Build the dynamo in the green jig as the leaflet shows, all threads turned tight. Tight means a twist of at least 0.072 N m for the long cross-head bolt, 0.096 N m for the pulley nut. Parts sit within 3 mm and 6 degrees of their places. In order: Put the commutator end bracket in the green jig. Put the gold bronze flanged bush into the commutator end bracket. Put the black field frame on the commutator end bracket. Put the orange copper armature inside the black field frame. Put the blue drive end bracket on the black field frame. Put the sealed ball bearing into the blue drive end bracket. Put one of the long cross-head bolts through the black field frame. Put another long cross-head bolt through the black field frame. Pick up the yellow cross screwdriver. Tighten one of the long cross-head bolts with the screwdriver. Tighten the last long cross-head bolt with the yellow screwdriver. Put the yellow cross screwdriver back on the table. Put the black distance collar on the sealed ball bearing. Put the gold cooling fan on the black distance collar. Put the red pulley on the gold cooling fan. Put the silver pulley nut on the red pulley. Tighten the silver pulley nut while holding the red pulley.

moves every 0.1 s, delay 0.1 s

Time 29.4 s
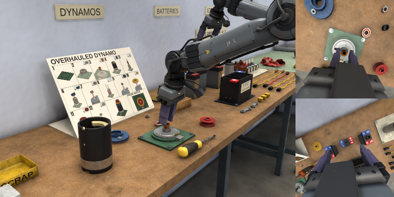C517 R570538615474591534579500561094e636512527 L513591477485598511558499581029e577503407

L502501499494500492500
L502501500496500495484
L501500499497500496500
hold
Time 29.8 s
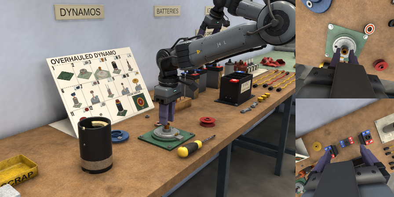C517 R570538615474591534579500561094e636512527 L514591476498600502558500582029e575506415

L500500500499500499500
hold
hold
hold
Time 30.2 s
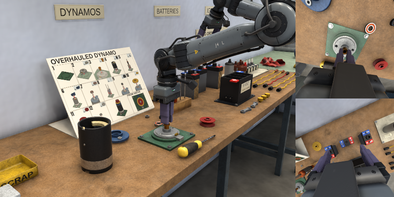C517 R570538615474591534579500561094e636512527 L514591476500600500558500582013e575507415

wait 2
L500505500
L501509499
L501511499
L502514498
